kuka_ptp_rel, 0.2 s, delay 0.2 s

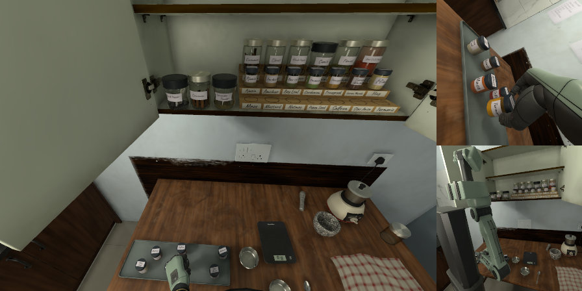R joints -79 -29 111 -53 -44 34, 274 283 97, 55 0 -84, 40 88 26, 26, tips 20 25 149, 20 87 150, 8 54 76, -13 51 68. Torso joints 771. Base. Head 24 38. Camera 109 35 1004, 72 32 -62, 40 -92 0

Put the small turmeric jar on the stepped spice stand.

PTP_REL {A1 6.49, A2 2.38, A3 5.14, A4 7.41, A5 -3.57, A6 -10.69}
GRIP(11.0)
SET_thumb({thumb_x 0.0, thumb_y 2.1, thumb_z -0.5})
SET_index({index_x 0.6, index_y -1.9, index_z -0.5})
